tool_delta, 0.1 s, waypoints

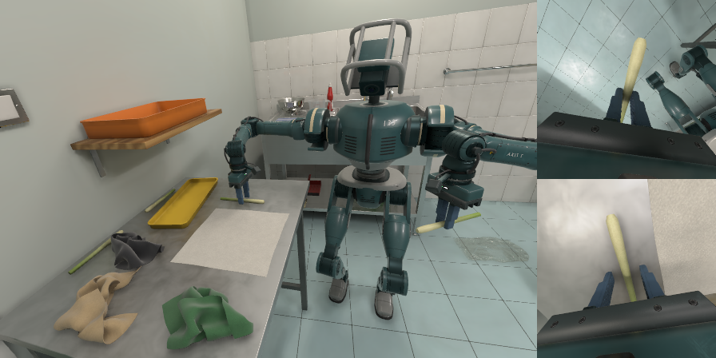R -151 489 889, 0 100 -1, -35 -1 -94, 45. L 420 424 545, 0 100 0, -26 0 97, 15. Base. Camera 1330, -4 42 91, 99 10 0

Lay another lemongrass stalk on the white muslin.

R500500508 L500500499500500500495 B500500500
